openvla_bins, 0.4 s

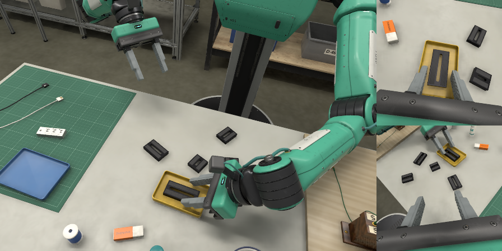R -92 -136 638, 36 92 14, -82 38 -42, 58. L 8 152 577, -71 25 66, 35 -69 63, 45. Camera 1364, 7 -66 -75

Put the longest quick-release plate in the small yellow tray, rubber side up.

128 128 128 128 128 128 135 154 94 102 128 128 128 144
